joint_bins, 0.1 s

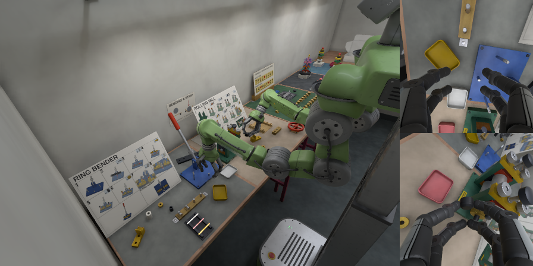R joints 7 -15 68 49 85 -120 3, 519 -74 111, 9 68 -72, 76 42 50, 19, tips 18 -16 147, 18 19 147, -18 8 143, -18 -7 143. L joints 14 -17 76 51 124 142 -63, 480 301 110, 0 0 -100, 99 13 0, 54, tips 19 34 147, 18 -35 146, -18 -34 146, -18 34 147. Torso joints 741. Base. Camera -21 799 841, 61 -55 -58, -71 -71 -7

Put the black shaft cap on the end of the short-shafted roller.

128 135 129 118 128 126 142 10 128 128 128 128 128 128 128 128 128 128 128 128 128 128 128 128 128 128 128 109 128 128 128 128 128 128 128 128 128 128 128 128 128 128 128 128
